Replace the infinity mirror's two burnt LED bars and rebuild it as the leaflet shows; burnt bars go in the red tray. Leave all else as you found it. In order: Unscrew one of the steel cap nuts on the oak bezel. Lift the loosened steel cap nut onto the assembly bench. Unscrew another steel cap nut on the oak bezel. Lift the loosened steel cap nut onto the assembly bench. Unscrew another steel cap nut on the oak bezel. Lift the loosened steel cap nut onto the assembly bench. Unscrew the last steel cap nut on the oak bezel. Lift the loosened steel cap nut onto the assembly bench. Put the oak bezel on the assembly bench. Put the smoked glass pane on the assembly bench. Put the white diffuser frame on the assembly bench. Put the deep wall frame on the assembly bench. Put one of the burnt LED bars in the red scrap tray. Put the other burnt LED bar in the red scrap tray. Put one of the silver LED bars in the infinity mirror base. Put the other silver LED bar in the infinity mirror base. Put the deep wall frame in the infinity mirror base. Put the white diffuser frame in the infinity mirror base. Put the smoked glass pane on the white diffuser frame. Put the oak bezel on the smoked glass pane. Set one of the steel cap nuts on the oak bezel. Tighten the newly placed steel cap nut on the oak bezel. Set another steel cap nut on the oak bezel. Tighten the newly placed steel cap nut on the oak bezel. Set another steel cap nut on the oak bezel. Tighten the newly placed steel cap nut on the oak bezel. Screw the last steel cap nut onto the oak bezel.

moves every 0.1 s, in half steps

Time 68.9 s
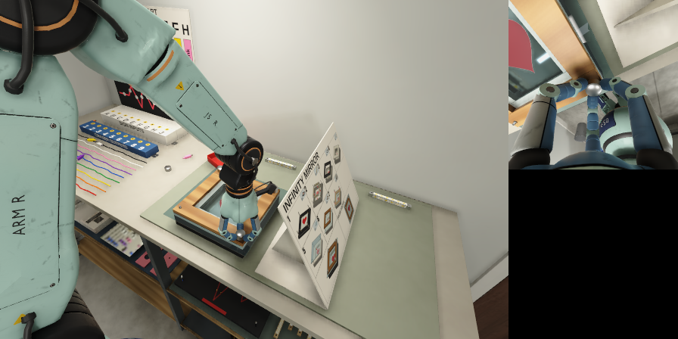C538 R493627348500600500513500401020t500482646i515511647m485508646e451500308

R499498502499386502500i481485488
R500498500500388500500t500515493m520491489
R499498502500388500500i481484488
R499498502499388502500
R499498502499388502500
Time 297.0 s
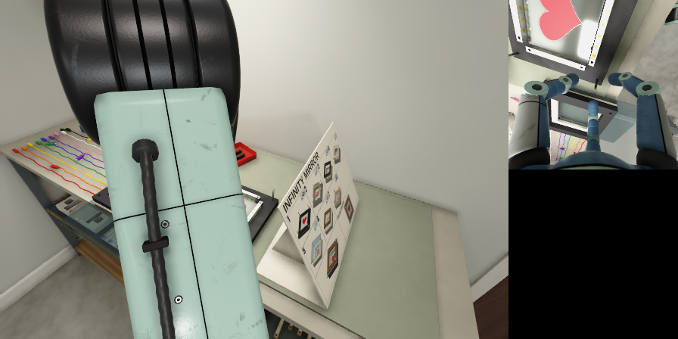C538 R452619370502599515438513423052t500467646i529517647m471517646e481512294

R402502494509422492500
R402506494511424491500
R404516493511424491500
R413530491510426488500
R433542495509436490500
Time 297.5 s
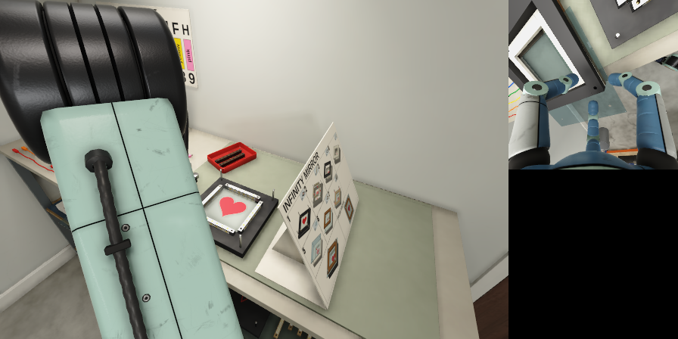C538 R426622368498597524506524403051t500467646i529517647m471517646e470516295

R463544497508456494500
R486536498505476497500
R499520498502490499500
hold
hold
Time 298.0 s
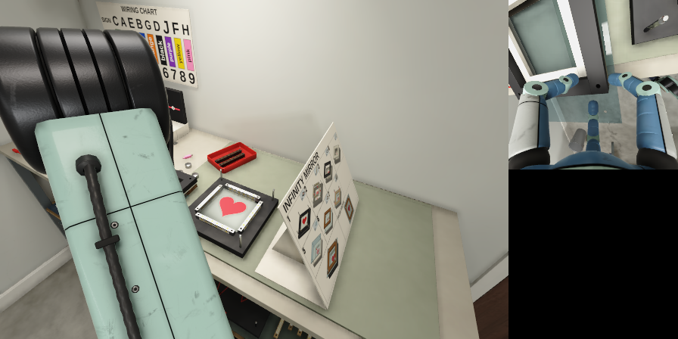C538 R420630368496596527529527408051t500467646i529517647m471517646e466519296

R498516499
R498532499500502500500
R498538499
R500536500
R500522500
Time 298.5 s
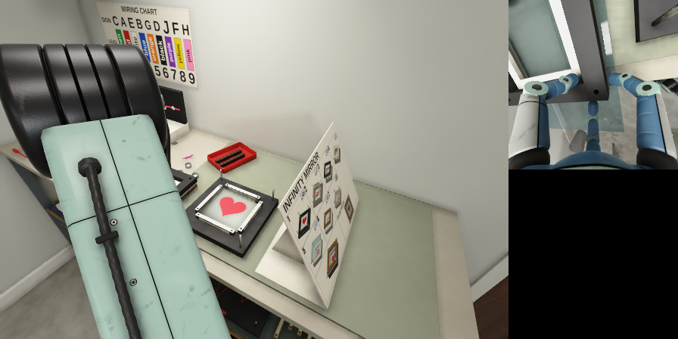C538 R420637368496596527528527408051t500467646i529517647m471517646e464522299

R501508498
hold
hold
Rt500505500i495497500m504498500
hold
